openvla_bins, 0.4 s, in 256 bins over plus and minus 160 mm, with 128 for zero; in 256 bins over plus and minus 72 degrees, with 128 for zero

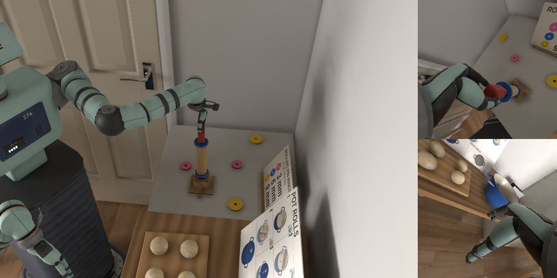R -426 365 1097, -1 73 69, 81 41 -43, 81, tips 13 -10 103, 18 89 104, 3 90 105. L -29 -38 1415, -8 91 40, -20 38 -90, 14, tips 14 -19 104, 13 -55 105, 6 -37 60. Base. Camera 1262, 0 -73 -69

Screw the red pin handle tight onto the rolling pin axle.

128 128 128 128 128 128 255 128 128 128 128 128 128 128 128 128 130 128 127 128 191 188 0 128 128 128 128 129 128 128 128 125 128 128 128
